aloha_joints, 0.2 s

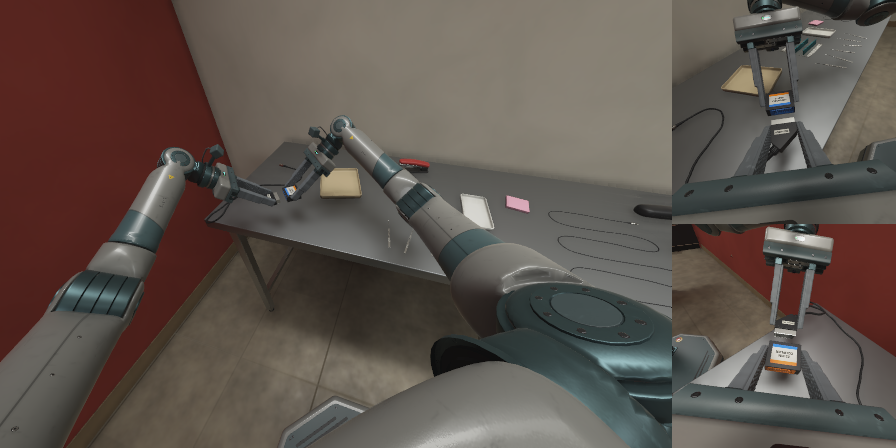R joints 60 31 -34 64 -87 91 -65, 749 -208 971, 5 74 -67, 100 -6 0, 60. L joints 66 2 -42 53 -97 81 -58, 752 -127 971, -5 -77 -64, -100 7 0, 46. Torso joints 703. Camera 129 -40 1431, 62 -34 -70, -48 -88 0
[1.149, 0.030, -0.725, 0.931, -1.693, 1.407, -1.017, 0.36, 1.051, 0.547, -0.593, 1.126, -1.511, 1.596, -1.134, 0.47, 0.703]

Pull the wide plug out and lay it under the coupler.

[1.144, 0.028, -0.727, 0.925, -1.694, 1.402, -1.024, 0.28, 1.051, 0.546, -0.593, 1.125, -1.511, 1.596, -1.133, 0.39, 0.703]
